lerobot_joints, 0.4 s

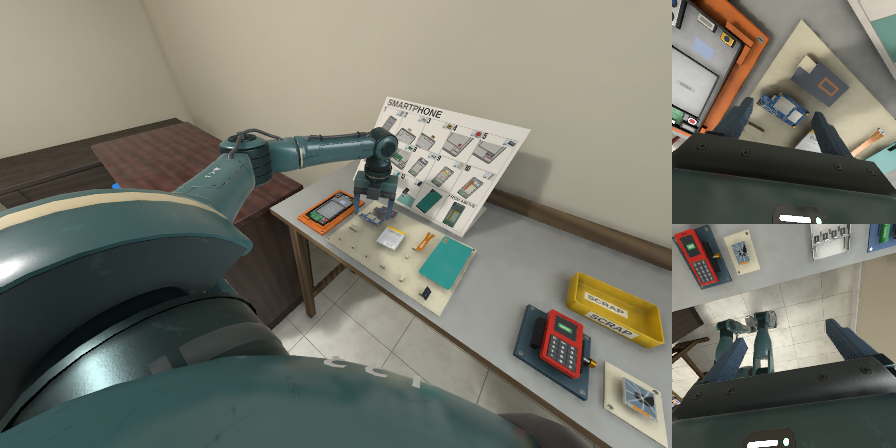R joints 113 77 -81 119 -69 114 -133, 330 -340 259, 0 0 -100, 0 -100 0, 110. L joints 78 47 -82 76 83 -87 53, 543 320 30, 0 -1 -100, 43 -90 1, 82. Torso joints 350. Base. Camera 91 56 459, 54 49 -68, 67 -74 0
{"right_j1.pos": 112.8, "right_j2.pos": 76.8, "right_j3.pos": -81.4, "right_j4.pos": 119.0, "right_j5.pos": -69.1, "right_j6.pos": 113.9, "right_j7.pos": -132.9, "right_grip.pos": 100, "left_j1.pos": 77.9, "left_j2.pos": 47.4, "left_j3.pos": -82.0, "left_j4.pos": 75.6, "left_j5.pos": 82.8, "left_j6.pos": -87.0, "left_j7.pos": 53.0, "left_grip.pos": 75, "t1.pos": 350.1, "forward.pos": 0.0, "left.pos": 0.0, "turn_left.pos": 0.0}

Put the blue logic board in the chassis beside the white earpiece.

{"right_j1.pos": 112.8, "right_j2.pos": 76.8, "right_j3.pos": -81.4, "right_j4.pos": 119.0, "right_j5.pos": -69.2, "right_j6.pos": 113.9, "right_j7.pos": -132.9, "right_grip.pos": 100, "left_j1.pos": 77.0, "left_j2.pos": 47.5, "left_j3.pos": -82.2, "left_j4.pos": 76.3, "left_j5.pos": 82.0, "left_j6.pos": -85.9, "left_j7.pos": 53.3, "left_grip.pos": 75, "t1.pos": 350.1, "forward.pos": -0.1, "left.pos": -0.1, "turn_left.pos": 0.0}
